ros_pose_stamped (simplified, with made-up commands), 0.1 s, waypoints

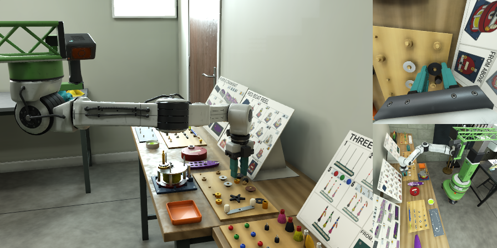R 978 -1 30, 0 0 -100, 99 15 0, 34. Base. Camera 372 -1070 564, 34 90 -27, 94 -35 -1
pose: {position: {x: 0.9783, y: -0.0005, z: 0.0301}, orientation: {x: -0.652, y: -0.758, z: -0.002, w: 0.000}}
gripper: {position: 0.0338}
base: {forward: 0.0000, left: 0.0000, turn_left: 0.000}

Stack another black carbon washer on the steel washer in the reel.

pose: {position: {x: 0.9568, y: 0.0045, z: 0.0747}, orientation: {x: -0.615, y: -0.789, z: -0.003, w: 0.000}}
gripper: {position: 0.0003}
base: {forward: -0.0004, left: 0.0000, turn_left: 0.000}
